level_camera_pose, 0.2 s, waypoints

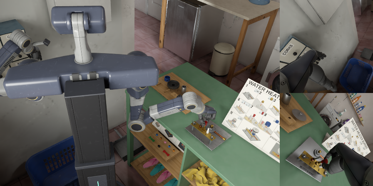R 367 989 965, 19 97 -14, 77 -6 63, 2, tips 15 35 124, 16 59 126, 6 45 62, -10 43 56, -22 42 51. L -521 764 1153, 0 100 0, 18 0 -98, 96, tips 15 12 123, 21 -106 124, 4 -106 125, -13 -107 122, -28 -102 104. Base. Camera 1102, 1 64 77, 100 -2 0
R592747491519597486577494563002t500500500i500500500m500500500r500500500l500500500 L370691538500600500518500402096t500500500i500500500m500500500r500500500l500500500 B500500500

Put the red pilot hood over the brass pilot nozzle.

R592749491519597486577494563000t500508498i502492497 Ll500497498
